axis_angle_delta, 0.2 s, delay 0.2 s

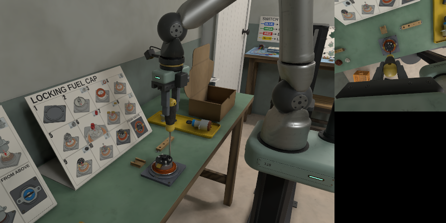R 302 -294 1027, 0 -1 -100, -98 18 0, 31. Base. Camera 915 37 1327, -80 -44 -40, -49 87 1

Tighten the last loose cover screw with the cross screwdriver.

position: 0.1 0.0 -0.2; rotation: 0.00 0.00 -1.00 50.4; gripper: 0.0
base: 0.0 0.0 0.0
